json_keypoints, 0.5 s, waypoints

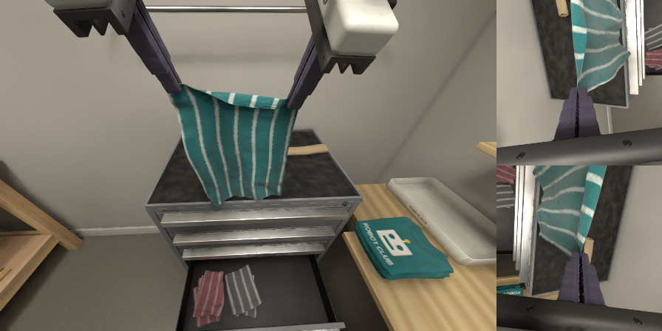R 467 -109 1275, 53 5 -85, 85 0 53, 3. L 467 109 1308, 53 -6 -85, -85 0 -53, 2. Base. Head -3 40. Camera 155 -4 1380, 77 -4 -64, -5 -100 0
{"right": {"points": [403.3, -115.6, 1376.8, 457.3, -109.4, 1269.3, 476.5, -109.3, 1281.3]}, "left": {"points": [403.9, 116.2, 1409.4, 458.2, 109.5, 1302.0, 476.7, 109.4, 1313.7]}, "base": [0.0, 0.0, 0.000], "head": [-0.052, 0.697]}

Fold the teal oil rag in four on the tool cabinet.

{"right": {"points": [411.5, -115.5, 1366.4, 465.0, -109.3, 1258.5, 484.7, -109.5, 1270.8]}, "left": {"points": [411.3, 116.1, 1399.4, 465.2, 109.6, 1291.8, 484.6, 109.5, 1303.9]}, "base": [-0.6, 0.0, 0.000]}
